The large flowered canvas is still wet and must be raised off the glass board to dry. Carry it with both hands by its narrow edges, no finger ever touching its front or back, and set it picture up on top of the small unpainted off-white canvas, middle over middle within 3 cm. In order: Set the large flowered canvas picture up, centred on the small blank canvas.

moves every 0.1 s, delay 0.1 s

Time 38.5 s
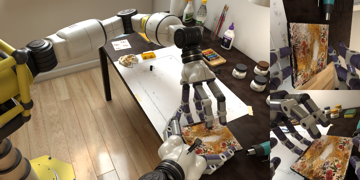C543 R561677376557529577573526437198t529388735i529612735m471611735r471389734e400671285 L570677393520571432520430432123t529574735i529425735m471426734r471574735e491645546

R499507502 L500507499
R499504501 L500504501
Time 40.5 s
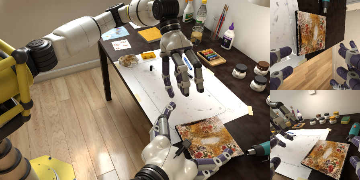C543 R547653359558529577572526436198t529388735i529612735m471612734r471389734e390662262 L548654414521570432520429433123t529574735i529426735m471426735r471574735e475643563

R499499500
hold
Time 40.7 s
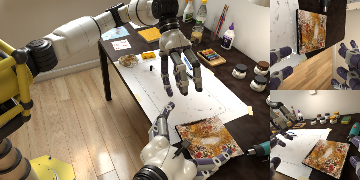C543 R547653359557529577573526436198t529388735i529612735m471612734r471389734e390662262 L548654414520570432520429432123t529574735i529426735m471426735r471574735e475643563

hold
hold
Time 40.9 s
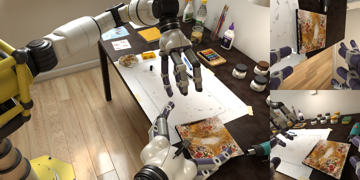C543 R547653359557529577573526437198t529388735i529612735m471612734r471389734e390663262 L548654414520571432520429432123t529574735i529426735m471426735r471574735e475643563

hold
hold
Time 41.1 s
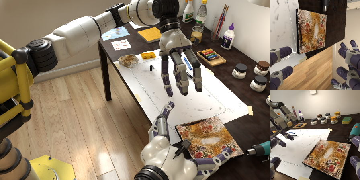C543 R547653359557528577573526437198t529388735i529612735m471612734r471389734e390663262 L548654414520571432520429432123t529574735i529426735m471426735r471574735e475643563

hold
hold
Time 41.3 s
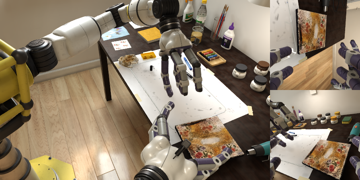C543 R547653359557528577573526437198t529388735i529612735m471612734r471389734e390663262 L548654414520571432520429432123t529574735i529426735m471426735r471574735e475643563

hold
hold
